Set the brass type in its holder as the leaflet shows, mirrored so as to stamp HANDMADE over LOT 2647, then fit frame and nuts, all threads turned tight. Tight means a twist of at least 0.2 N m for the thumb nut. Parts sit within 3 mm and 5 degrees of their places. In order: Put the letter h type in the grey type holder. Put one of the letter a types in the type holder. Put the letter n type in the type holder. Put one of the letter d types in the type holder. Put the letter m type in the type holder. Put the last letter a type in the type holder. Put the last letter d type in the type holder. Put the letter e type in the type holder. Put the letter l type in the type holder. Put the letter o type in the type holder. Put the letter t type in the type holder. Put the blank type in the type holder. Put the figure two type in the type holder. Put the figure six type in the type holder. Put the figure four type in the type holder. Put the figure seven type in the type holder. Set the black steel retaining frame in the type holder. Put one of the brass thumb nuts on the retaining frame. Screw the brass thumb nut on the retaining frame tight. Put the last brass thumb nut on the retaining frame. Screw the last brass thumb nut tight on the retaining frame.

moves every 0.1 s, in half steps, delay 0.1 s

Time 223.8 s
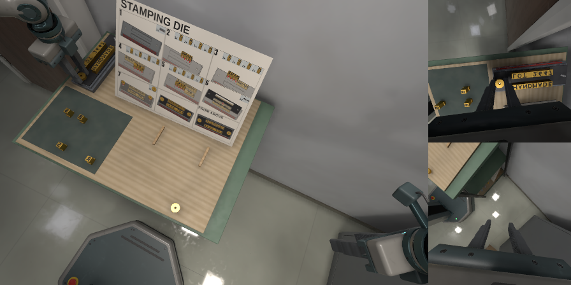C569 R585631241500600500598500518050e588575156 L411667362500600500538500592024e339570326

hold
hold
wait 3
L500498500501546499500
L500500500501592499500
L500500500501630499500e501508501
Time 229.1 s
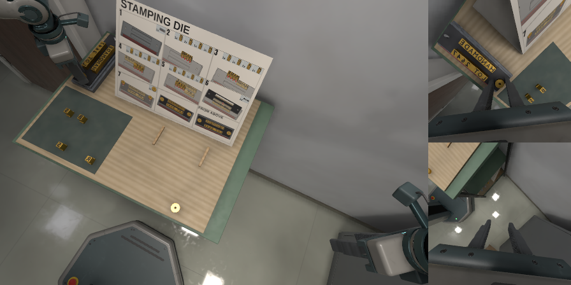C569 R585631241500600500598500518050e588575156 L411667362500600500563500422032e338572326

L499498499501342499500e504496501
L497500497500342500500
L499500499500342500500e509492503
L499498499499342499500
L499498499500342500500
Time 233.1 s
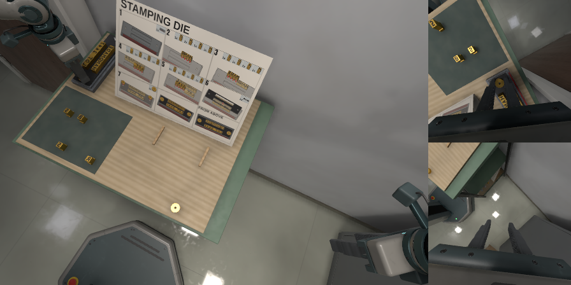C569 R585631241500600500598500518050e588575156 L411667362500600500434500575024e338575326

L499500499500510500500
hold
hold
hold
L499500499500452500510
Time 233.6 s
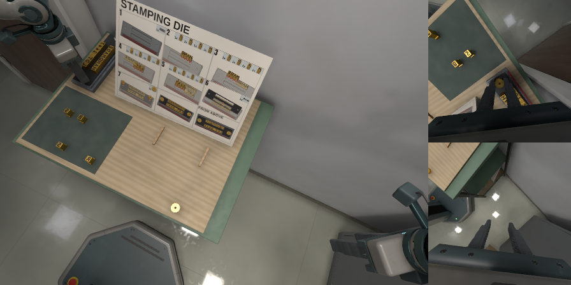C569 R585631241500600500598500518050e588575156 L411668362500600500439500580024e338574326

L499500499500404500508
L499500499501366499500e506502503
L499498499501350499500
L499498499501346499500e504494501
L499498499499344499500
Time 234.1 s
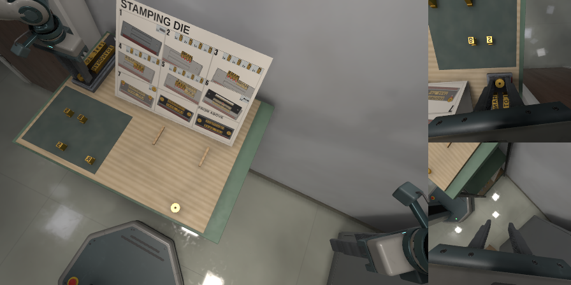C569 R585631241500600500598500518050e588575156 L411668362500600501401500511032e337574326

L499498499499342499500
L499498499500342500500e504496501
L499498499500342500500
L499498499500342500500e509492503
L499498499500342500500
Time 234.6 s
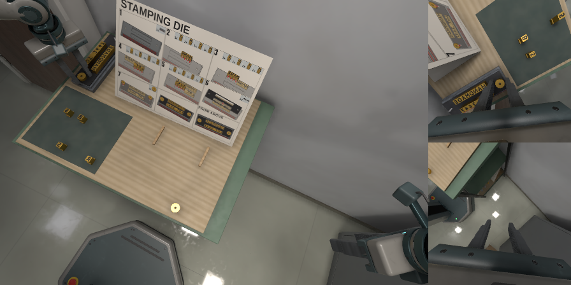C569 R585631241500600500598500518050e588575156 L411668362500600500443500418032e338574326

L499498499500342500500
L499498499500344500500e504496501
L499498499499344499500
L499498499499344499500e509492503
L499498499499342499500
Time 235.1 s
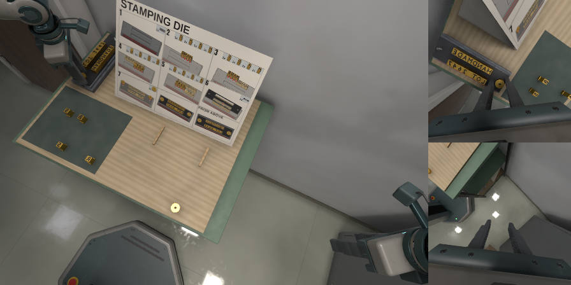C569 R585631241500600500598500518050e588575156 L411668362500600500535500406032e338573326

L499498499500342500500
L499498499500342500500e509494503
L499498499500342500500
L499498499500342500500
L497498497499342499500e504496501
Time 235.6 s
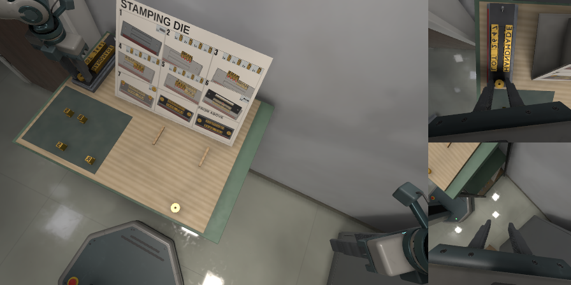C569 R585631241500600500598500518050e588575156 L411668362500600500599500487032e339572326

L497498497499342499500
L499498499501342499500
L499498499500344500500e509494503
L499498499500344500500
L499498499500350500500
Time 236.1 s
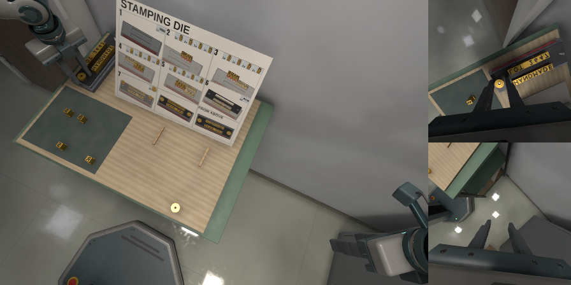C569 R585631241500600500598500518050e588575156 L411668362500600500550500587032e339571326

L499500499500390500500
L499500499500444500468
L499500499501520499500e504498501
L499498499501584499500
L497498500501628499500
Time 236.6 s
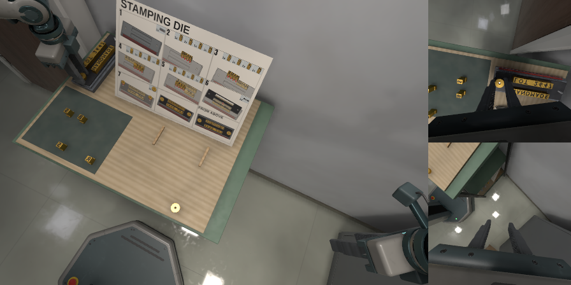C569 R585631241500600500598500518050e588575156 L411668362500600500516500599024e339571327

L497498500500648500500e501508501
L497498500500654500500
L497498500500656500500e506504503
L499498501501658499500
L499498501503658500500e506504503
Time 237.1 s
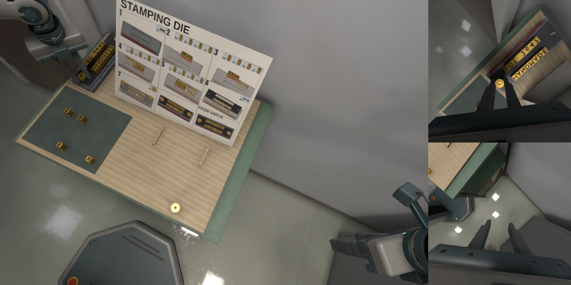C569 R585631241500600500598500518050e588575156 L411668361500600500592500540024e339572326

L499498501503658500500
L499498499501658501500e504500501
L500498500501658501500
L500498500501658501500
L500498500501658501500e506506503
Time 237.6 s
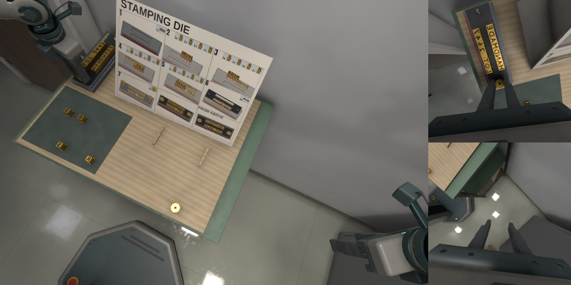C569 R585631241500600500598500518050e588575156 L411668362500600500578500438023e338572326

L500498500501658499500
L499500499501658499500e506502503
L499500499501658499500
L499500499501656499500
L500500500501656499500e506504503
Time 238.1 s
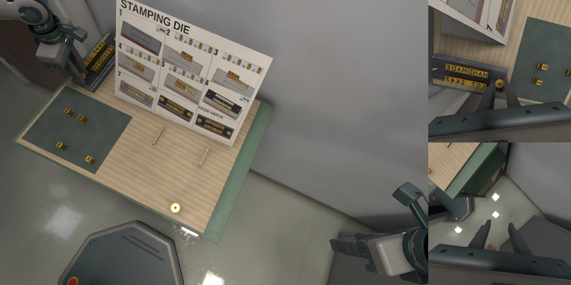C569 R585631241500600500598500518050e588575156 L411668362500600500483500402023e338573326

L500500500501658499500
L500500500501658499500
L500500500501658499500e500504500
L500500500501658499500
L500500500501658499500
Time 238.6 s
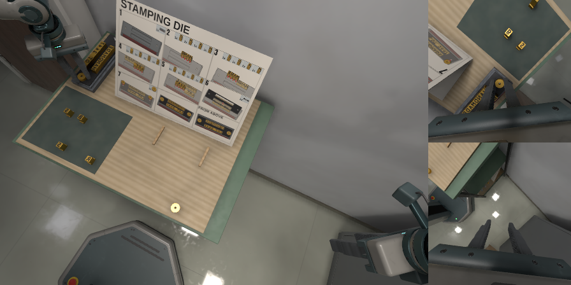C569 R585631241500600500598500518050e588575156 L411668362500600500405500468023e338574326

L500500500501658499500e500502500
L500500500501658499500
L499500499501650499500
L499500499501610499500
hold
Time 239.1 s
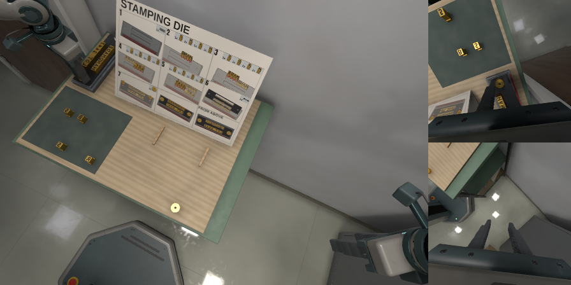C569 R585631241500600500598500518050e588575156 L411668362500600500430500572023e337575326

hold
L500500500500510500500
hold
hold
hold
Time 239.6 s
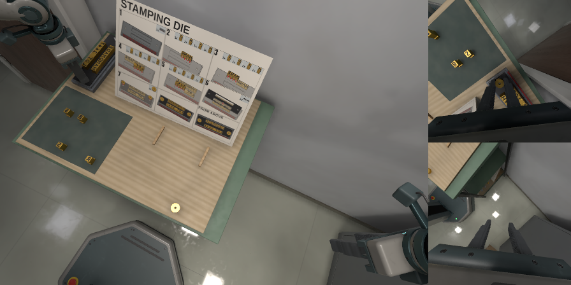C569 R585631241500600500598500518050e588575156 L411668362500600500440500580023e337575326

L499500499500452500510e504496501
L499500499500404500509
L499498499500364500500e504496501
L499498499500350500500
L499498499500346500500e504496501
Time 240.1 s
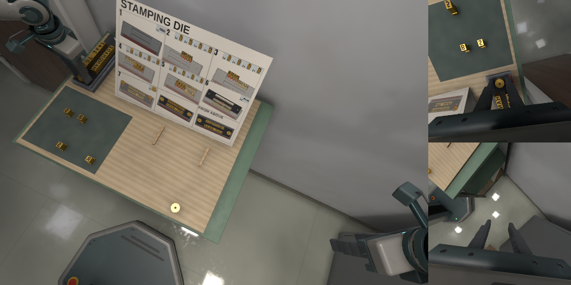C569 R585631241500600500598500518050e588575156 L411668362500600500405500532032e338575326

L499498499500344500500
L499498499500342500500e504496501
L499498499500342500500
L499498499500342500500e504496501
L499498499500342500500
